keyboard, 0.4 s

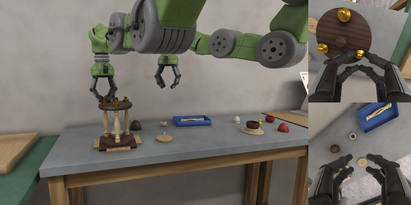R 64 107 947, -1 100 0, 95 0 -31, 32, tips 19 -24 146, 18 24 146, -18 24 146, -18 -23 146. L -211 148 835, 0 100 0, -94 0 -35, 18, tips 18 17 146, 18 -17 147, -18 -7 143, -18 6 143. Base. Camera 334, 0 20 98, 100 1 0

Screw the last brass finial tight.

L> d3 r1 w1 e10 z2 thumb 0 11 4 index 0 -16 6 middle 0 -6 2 ring 0 5 2
